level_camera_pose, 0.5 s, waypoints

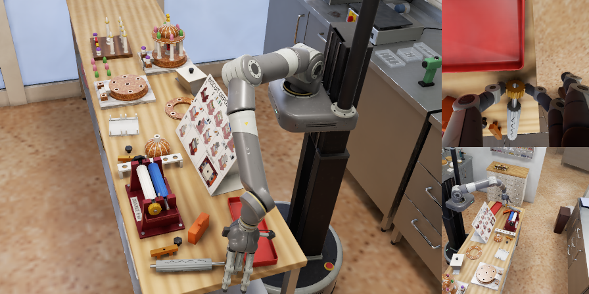R 102 1302 1000, -21 98 -2, 9 0 -100, 33, tips 0 -30 176, 30 99 175, 0 27 178, -30 99 175. Base. Camera 1333, 3 64 77, 100 -5 0
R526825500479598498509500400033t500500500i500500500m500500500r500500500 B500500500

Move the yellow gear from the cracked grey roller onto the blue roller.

R517812505477597499487496401018t500512497m500483494
